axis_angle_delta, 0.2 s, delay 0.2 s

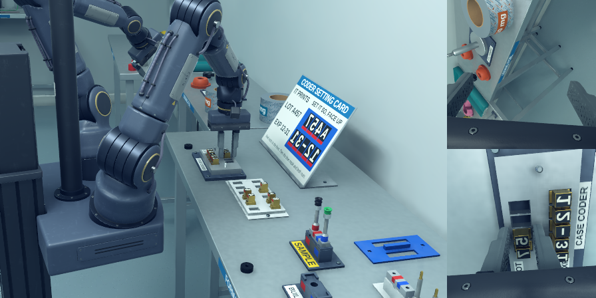R 406 -3 40, 0 0 -100, -98 21 0, 26. L 349 409 208, 58 41 -71, -74 -11 -66, 110. Base. Camera -262 -1289 602, 42 83 -36, 90 -44 4

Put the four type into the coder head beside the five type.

right position: -0.9 -3.8 2.6; gripper: 2.9
left position: 0.0 0.0 0.0; rotation: 0.83 -0.56 0.01 0.1
